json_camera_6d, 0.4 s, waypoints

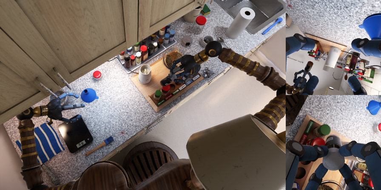R 191 -116 1156, -59 41 70, -35 -91 24, 36, tips 0 -27 178, 27 1 178, 0 29 178, -29 0 178. L -404 72 1171, 72 -7 69, -68 12 72, 100, tips 0 60 179, 60 0 179, 0 -60 179, -60 0 179. Base. Camera 1333, 3 -34 -94
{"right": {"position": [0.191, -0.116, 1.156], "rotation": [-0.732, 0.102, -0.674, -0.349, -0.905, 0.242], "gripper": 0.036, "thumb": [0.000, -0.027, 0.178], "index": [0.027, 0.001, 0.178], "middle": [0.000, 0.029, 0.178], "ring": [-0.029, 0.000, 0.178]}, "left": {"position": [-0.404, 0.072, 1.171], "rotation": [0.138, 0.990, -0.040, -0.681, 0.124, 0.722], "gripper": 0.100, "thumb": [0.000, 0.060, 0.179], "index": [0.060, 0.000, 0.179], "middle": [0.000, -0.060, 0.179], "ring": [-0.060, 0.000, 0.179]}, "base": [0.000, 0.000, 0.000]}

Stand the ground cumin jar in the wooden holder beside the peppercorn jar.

{"right": {"position": [0.221, -0.138, 1.176], "rotation": [-0.632, 0.546, -0.550, -0.676, -0.735, 0.048], "gripper": 0.022, "thumb": [0.002, 0.002, 0.159], "index": [-0.010, -0.001, 0.153], "middle": [-0.002, -0.015, 0.147], "ring": [0.011, 0.004, 0.151]}, "left": {"position": [-0.489, 0.099, 1.198], "rotation": [0.149, 0.989, -0.024, -0.862, 0.142, 0.486], "gripper": 0.100, "thumb": [0.000, 0.060, 0.179], "index": [0.060, 0.000, 0.179], "middle": [0.000, -0.060, 0.179], "ring": [-0.060, 0.000, 0.179]}, "base": [0.000, 0.000, 0.000]}
